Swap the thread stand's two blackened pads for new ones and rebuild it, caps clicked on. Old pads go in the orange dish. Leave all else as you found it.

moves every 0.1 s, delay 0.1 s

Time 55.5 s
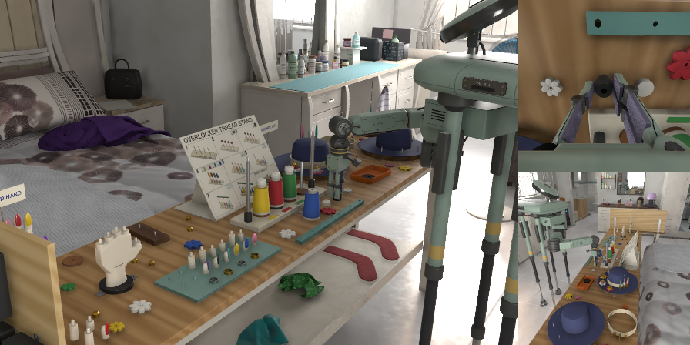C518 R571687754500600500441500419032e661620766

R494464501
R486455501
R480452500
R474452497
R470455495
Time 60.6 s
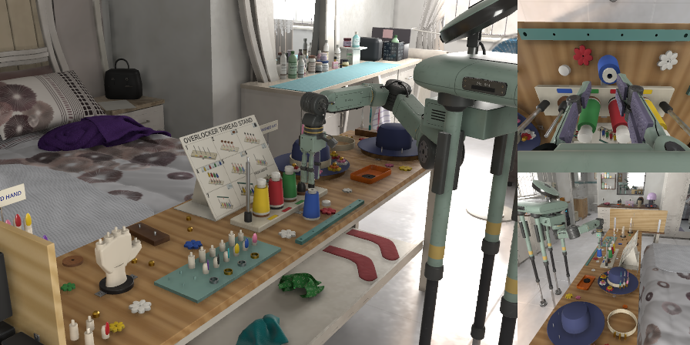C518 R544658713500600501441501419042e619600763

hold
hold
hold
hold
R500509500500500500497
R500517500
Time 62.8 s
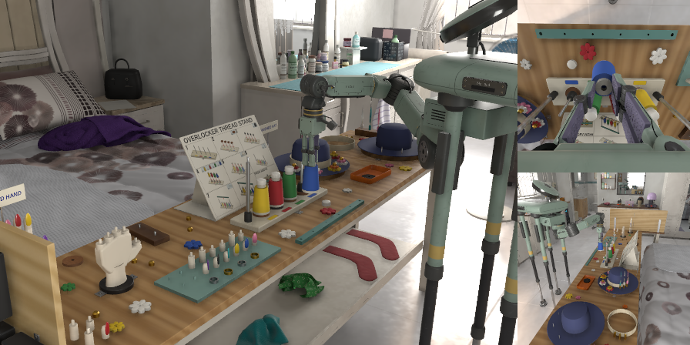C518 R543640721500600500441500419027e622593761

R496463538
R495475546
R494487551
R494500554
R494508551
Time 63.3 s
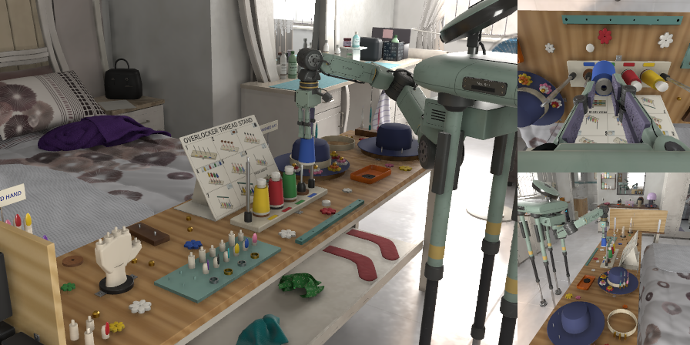C518 R541626740500600499441500419027e624592761

R496512539
R497511526
R498508513
hold
R500500500
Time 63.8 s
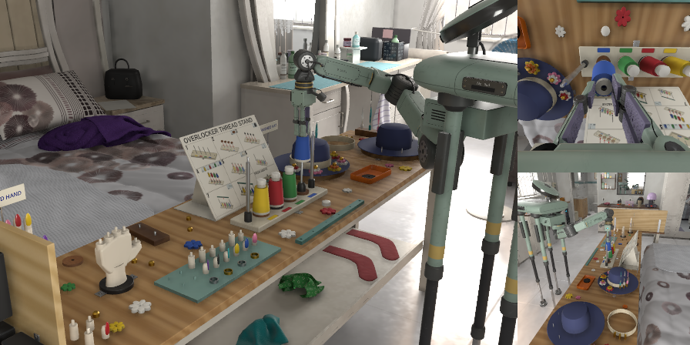C518 R539630758500600500441500419027e625596763

hold
hold
R500500500
R500504500
R500512500e503503501
R500525500
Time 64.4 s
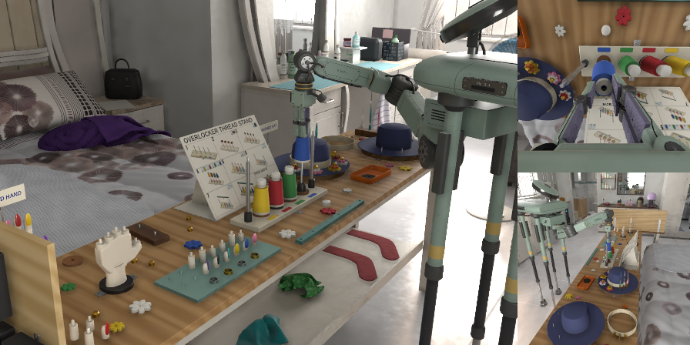C518 R539632758500600500441500419027e625597763

R500537500
R501542500
R501537500
R500530500
R500522500
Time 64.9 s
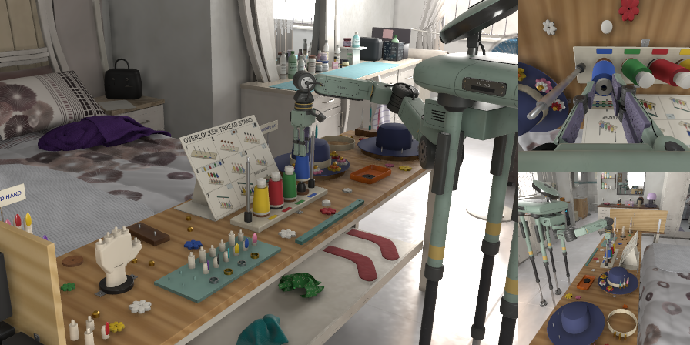C518 R539650758500600500441500419027e627604766

R500518500
R500516500
R500514500
R500511500
R500506500
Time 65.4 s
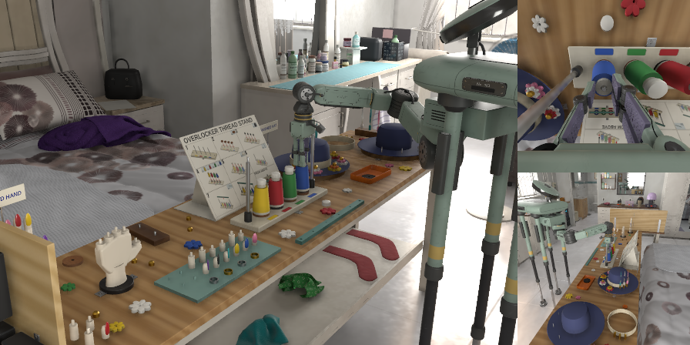C518 R539659758500600500441500419027e628609767

R500502500
hold
hold
R500500500500500500510
hold
hold
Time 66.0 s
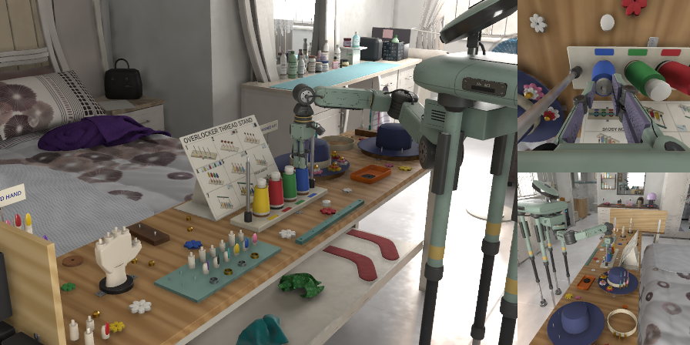C518 R539660758500600500441500419032e628610767

hold
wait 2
R500498500
R500494500
R505490496
R515488489
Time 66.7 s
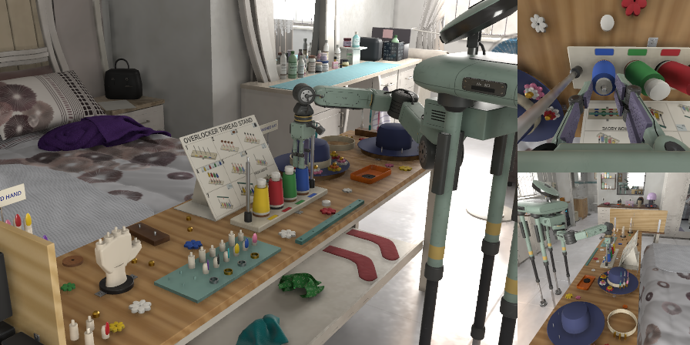C518 R539659758500600500441500419037e628609767

R526492480500500500509
R534499473
R533513473
R526528477
R519542482
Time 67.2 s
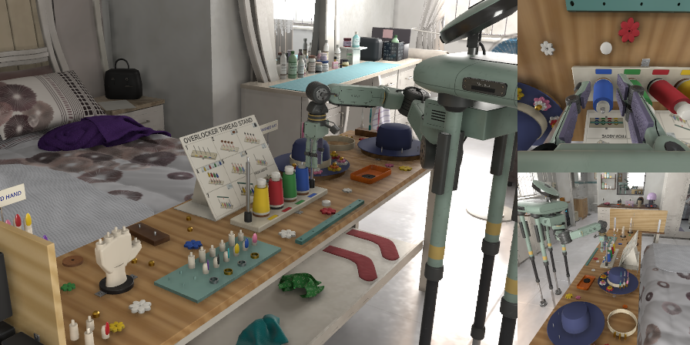C518 R551657748500600501441501419046e639608767

R515550486
R513548488
R509538491
R506523495
R503510498
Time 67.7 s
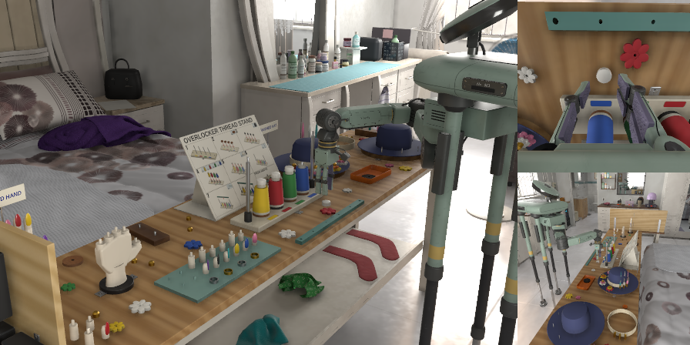C518 R559679741500600500441500419046e645618768

hold
hold
hold
R499507501500500500496
R499514500
R500518500
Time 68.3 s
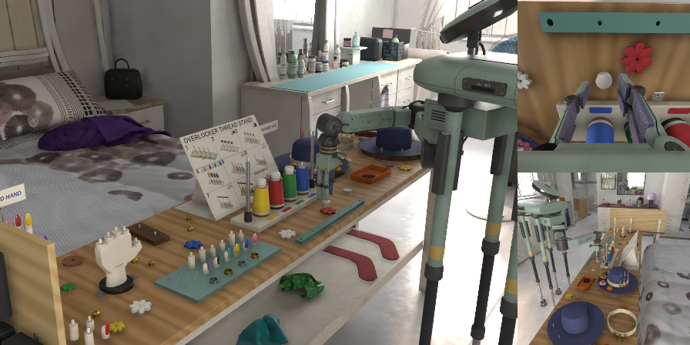C518 R560683741500600500441500419045e646620768

R500516500500500500479
R501511500
R500504500
hold
hold
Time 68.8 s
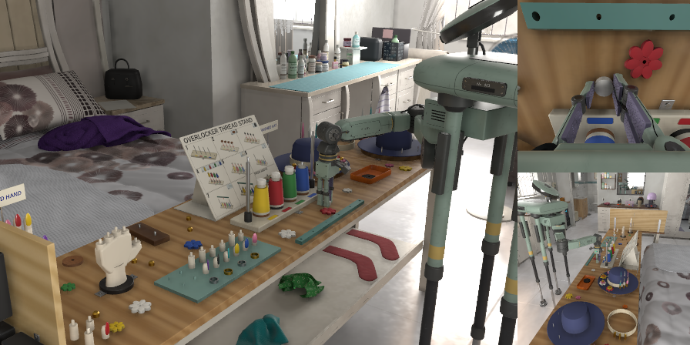C518 R560689740500600500441500419031e645623769

hold
R500497500
R500491500
R499477501
R496465503
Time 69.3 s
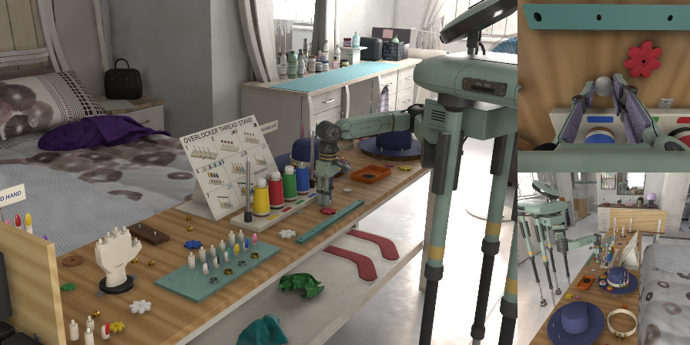C518 R560687740500600500441500419030e646621768

R492457507
R489454509
R487452512
R485453514
R481459517
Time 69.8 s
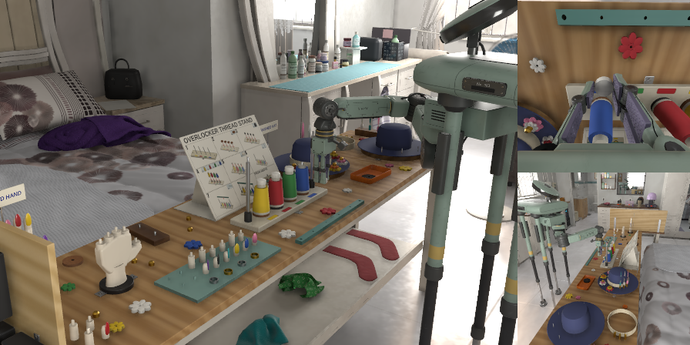C518 R556666744500600500441500419030e643612768

R477465520
R472477523
R469488525
R474501520
R483508513
